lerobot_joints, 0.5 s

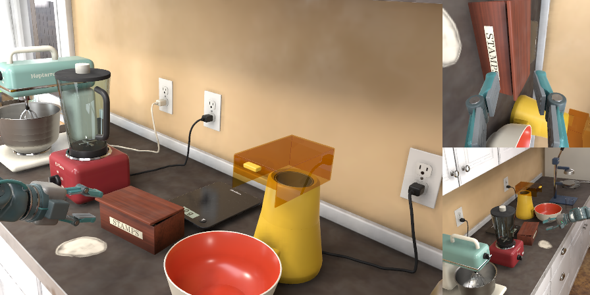R joints -42 91 75 75 -49 -41 -34, 707 441 123, 90 15 -42, 41 7 91, 40. Torso joints 631. Camera 340 -292 555, 67 66 -35, 71 -70 4
{"j1.pos": -42.0, "j2.pos": 91.1, "j3.pos": 74.8, "j4.pos": 74.8, "j5.pos": -48.7, "j6.pos": -40.8, "j7.pos": -34.2, "grip.pos": 42, "t1.pos": 630.6}

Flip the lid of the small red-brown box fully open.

{"j1.pos": -39.3, "j2.pos": 88.8, "j3.pos": 91.9, "j4.pos": 91.9, "j5.pos": -48.6, "j6.pos": -37.3, "j7.pos": -34.2, "grip.pos": 27, "t1.pos": 630.6}
